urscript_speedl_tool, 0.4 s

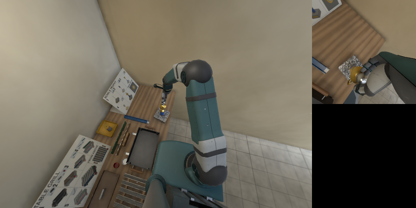R 59 748 478, -19 79 -58, 25 61 75, 38, tips 15 21 124, 21 73 125, 4 73 125. Camera 1026, 0 85 52, 100 0 0

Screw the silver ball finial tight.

speedl(in_tool([0.006, -0.006, 0.007, 0.00, -1.32, -1.74]), a=5)
rq_move(155)
set_thumb([0.000, 0.000, 0.000])
set_index([0.000, 0.000, 0.000])
set_middle([0.000, 0.000, 0.000])
